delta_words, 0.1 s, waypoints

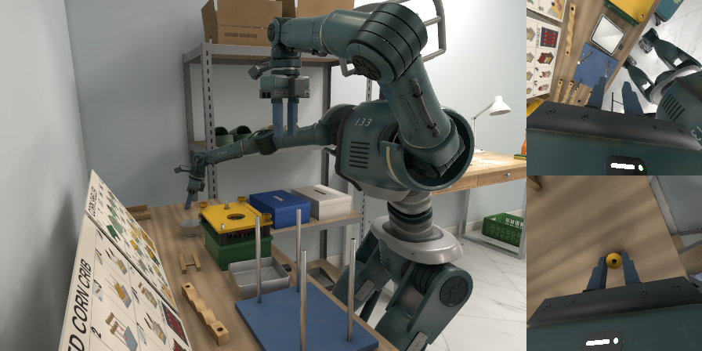R -333 436 1389, -33 94 -5, -15 0 99, 26. L 49 71 769, -1 100 0, 77 1 64, 30. Base. Camera 455, 0 22 98, 100 2 0

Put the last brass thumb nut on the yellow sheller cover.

R right 3 up 31 near 6 tipaway 0 close 26 L right 0 tipaway 0 B500500500
